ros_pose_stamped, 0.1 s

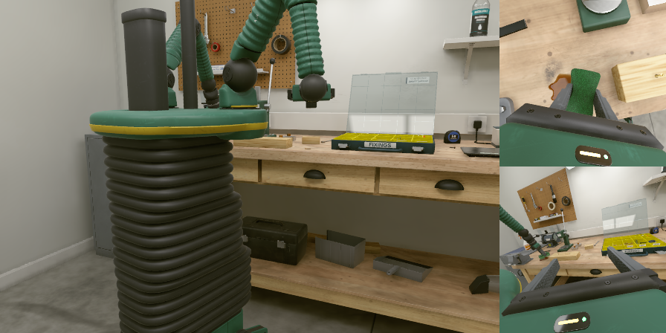R 253 -339 891, 85 52 -7, 52 -85 2, 110. L 558 346 712, 35 2 -94, -19 -98 -9, 48. Base. Camera -861 -967 879, 77 61 -17, 62 -78 -1
right_pose: {position: {x: 0.2532, y: -0.3395, z: 0.8915}, orientation: {x: -0.703, y: -0.204, z: -0.658, w: 0.177}}
right_gripper: {position: 0.1100}
left_pose: {position: {x: 0.5581, y: 0.3463, z: 0.7123}, orientation: {x: -0.979, y: 0.103, z: -0.175, w: 0.030}}
left_gripper: {position: 0.0475}
base: {forward: 0.0000, left: 0.0000, turn_left: 0.000}

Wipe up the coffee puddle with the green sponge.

right_pose: {position: {x: 0.2531, y: -0.3399, z: 0.8914}, orientation: {x: -0.703, y: -0.204, z: -0.659, w: 0.177}}
left_pose: {position: {x: 0.5633, y: 0.3517, z: 0.6849}, orientation: {x: -0.978, y: 0.103, z: -0.178, w: 0.032}}
left_gripper: {position: 0.0459}
